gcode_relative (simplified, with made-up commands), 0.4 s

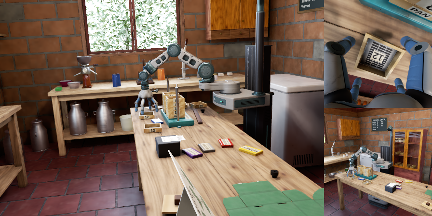R 615 -269 61, 0 0 -100, 57 82 0, 145, tips 0 -82 157, 82 0 158, 0 82 158, -82 0 158. Base. Camera 1103 1839 567, -27 -94 -22, -96 29 -5

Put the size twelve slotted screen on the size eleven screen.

G91 G1 X0.1 Y-0.1 Z-1.7 A0.0 B0.0 C0.0 S145.5
